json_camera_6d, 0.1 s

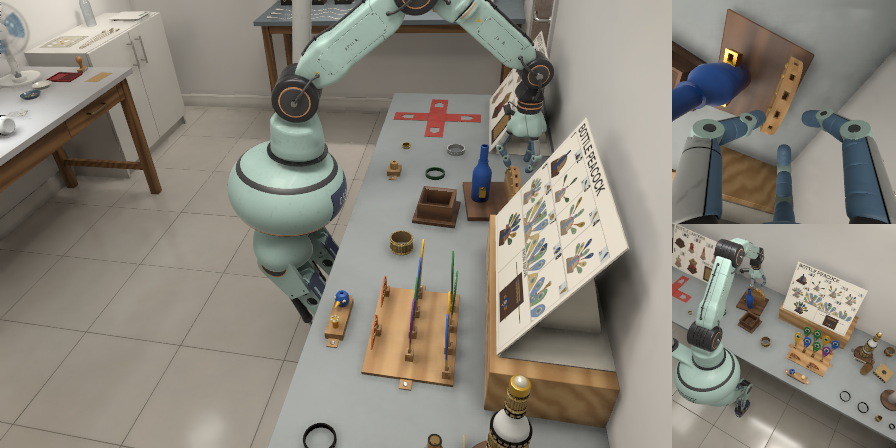R 492 -164 1403, 8 81 59, 97 6 -22, 48, tips 0 -32 146, 27 16 146, -28 16 147. Base. Camera 1650, -8 -80 -59
{"arm": {"position": [0.492, -0.164, 1.403], "rotation": [0.212, -0.589, 0.780, 0.974, 0.065, -0.216], "gripper": 0.048, "thumb": [0.000, -0.032, 0.146], "index": [0.027, 0.016, 0.146], "middle": [-0.028, 0.016, 0.147]}, "base": [0.000, 0.000, 0.000]}

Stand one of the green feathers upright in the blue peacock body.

{"arm": {"position": [0.482, -0.168, 1.369], "rotation": [0.214, -0.565, 0.797, 0.974, 0.067, -0.214], "gripper": 0.040, "thumb": [0.000, -0.028, 0.147], "index": [0.024, 0.014, 0.147], "middle": [-0.024, 0.013, 0.147]}, "base": [0.000, 0.000, 0.000]}
